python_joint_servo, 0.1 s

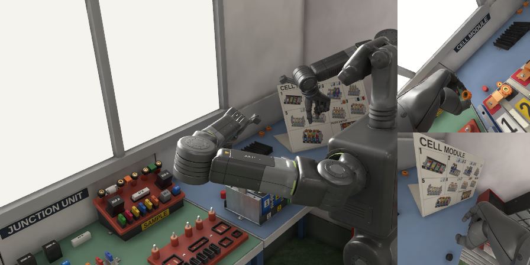R joints 140 45 -134 115 93 -101 141, 409 -329 1053, 0 0 -100, 5 -100 0, 21, tips 15 22 124, 15 72 126, 6 44 74, -10 41 66, -22 39 59. L joints 111 43 -103 116 68 -68 69, 484 120 1020, 0 0 -100, -98 18 0, 11, tips 15 -29 124, 15 -64 126, 7 -45 62, -10 -43 56, -22 -42 51. Torso joints 288. Base. Camera -412 1020 1724, 68 -61 -41, -69 -72 -8
right.servo_j([2.437, 0.791, -2.340, 2.001, 1.631, -1.764, 2.465])
right.gripper.move(0.021)
right.move_thumb(0.015, 0.022, 0.124)
right.move_index(0.015, 0.072, 0.126)
right.move_middle(0.006, 0.044, 0.074)
right.move_ring(-0.010, 0.041, 0.066)
right.move_little(-0.022, 0.039, 0.059)
left.servo_j([1.944, 0.745, -1.806, 2.018, 1.185, -1.178, 1.212])
left.gripper.move(0.011)
left.move_thumb(0.015, -0.029, 0.124)
left.move_index(0.015, -0.064, 0.126)
left.move_middle(0.007, -0.045, 0.062)
left.move_ring(-0.010, -0.043, 0.056)
left.move_little(-0.022, -0.042, 0.051)
torso.move(0.288)
base.move(0.000, 0.000, 0.000)

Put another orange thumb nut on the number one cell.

left.servo_j([1.963, 0.680, -1.796, 2.041, 1.168, -1.324, 1.445])
left.gripper.move(0.000)
left.move_thumb(0.016, -0.042, 0.121)
left.move_index(0.017, -0.050, 0.121)
left.move_little(-0.022, -0.042, 0.050)
